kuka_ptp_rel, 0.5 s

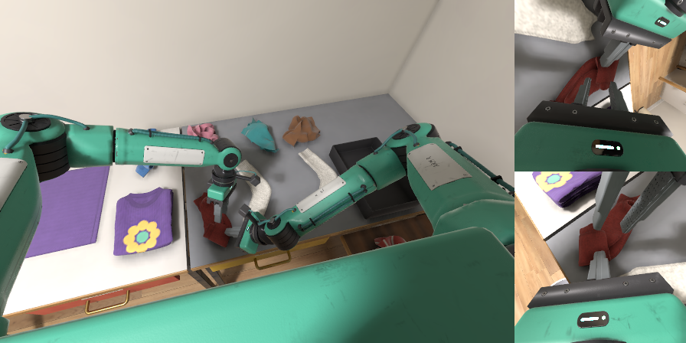R joints 64 31 -123 118 -13 -40 81, 398 16 824, 39 66 -64, 87 -50 1, 0. L joints 82 12 -115 91 102 -81 -43, 443 32 871, -39 22 -89, -78 44 45, 35. Torso joints 731. Base. Head -12 54. Camera 127 -16 1512, 57 -12 -81, -21 -98 0

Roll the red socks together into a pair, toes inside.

L: PTP_REL {A1 3.40, A2 7.74, A3 -2.59, A4 19.51, A5 -20.47, A6 11.88, A7 16.44}
L: GRIP(44.4)
